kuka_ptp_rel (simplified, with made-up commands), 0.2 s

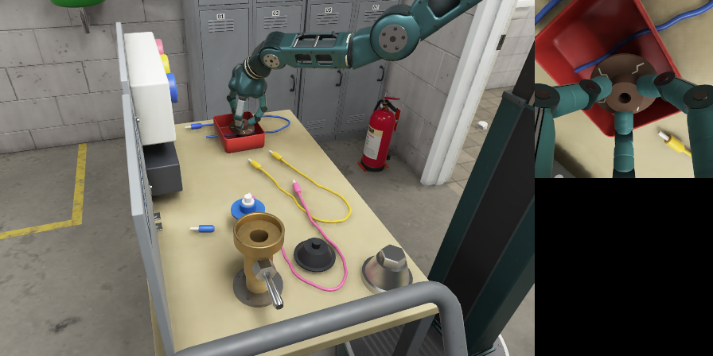R joints 47 37 44 -23 -36 -145, 464 -445 66, 10 -12 -99, -38 91 -15, 26, tips 0 -21 151, 19 11 152, -19 11 152. Torso joints 817. Camera 781 454 583, -32 -73 -60, -92 39 3

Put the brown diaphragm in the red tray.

PTP_REL {A1 0.00, A2 0.40, A3 -1.05, A4 -0.33, A5 0.56, A6 0.41}
GRIP(4.4)
SET_thumb({thumb_x 0.0, thumb_y -21.0, thumb_z 12.4})
SET_index({index_x 27.2, index_y 15.3, index_z 21.6})
SET_middle({middle_x -26.9, middle_y 15.5, middle_z 20.9})
